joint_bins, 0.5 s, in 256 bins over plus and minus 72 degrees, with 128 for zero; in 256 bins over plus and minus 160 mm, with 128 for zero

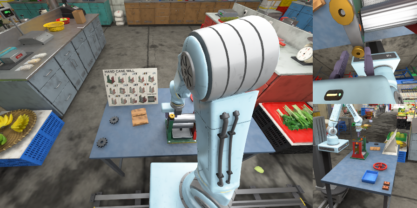R joints -48 17 -39 133 8 41 161, 391 82 250, 0 0 -100, 6 -100 0, 40. Torso joints 595. Base. Head 0 49. Camera 18 184 779, 65 0 -76, 0 -100 0

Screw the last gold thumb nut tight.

142 128 143 125 121 127 79 142 128 128 128 128 128 128
